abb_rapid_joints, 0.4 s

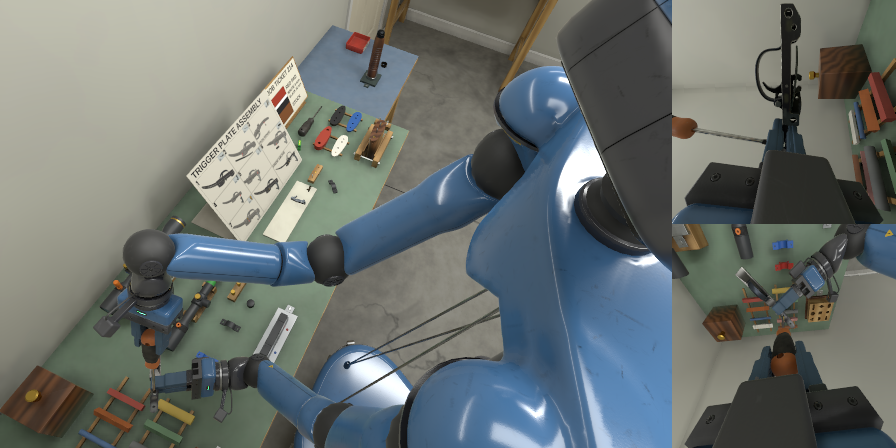R joints -35 41 76 19 -104 127, 541 195 361, -1 38 -93, -100 -8 -2, 33. L joints -18 7 46 -123 -70 32, 551 244 170, 80 56 20, 1 32 -95, 7. Torso joints 840. Base. Camera 219 300 1150, 12 -54 -84, -92 -38 12
T_ROB_R: MoveAbsJ [-35.1,41.1,76.3,19.0,-103.7,127.0], vmax, fine, tool0;
T_ROB_R: g_MoveTo 32.6;
T_ROB_L: MoveAbsJ [-18.4,6.5,46.0,-123.4,-70.1,32.4], vmax, fine, tool0;
T_ROB_L: g_MoveTo 7.4;
Set_torso [839.6];
Set_base [0.0,0.0,0.0];

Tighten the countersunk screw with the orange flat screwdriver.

T_ROB_R: MoveAbsJ [-35.2,42.5,74.1,18.8,-105.0,72.6], vmax, fine, tool0;
T_ROB_R: g_MoveTo 23.1;
T_ROB_L: MoveAbsJ [-17.0,3.1,51.5,-126.2,-64.8,32.5], vmax, fine, tool0;
T_ROB_L: g_MoveTo 0.0;
Set_base [0.0,0.2,0.0];
